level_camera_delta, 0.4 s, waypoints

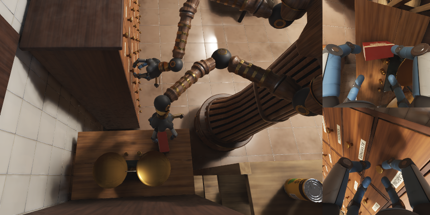R -110 1120 653, -82 54 17, -43 -78 45, 49, tips 0 -35 179, 34 0 178, 0 34 178, -34 0 178. L 53 1146 253, 5 96 -29, 80 -21 -56, 111, tips 0 65 179, 66 0 179, 0 -66 179, -66 0 179. Camera 1313, 4 94 34, 100 -4 0

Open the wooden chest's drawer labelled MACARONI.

R485507502500500500501t500499499i500500500m500500500r500500500 L500500500500500500501t500500500i500500500m500500500r499500500
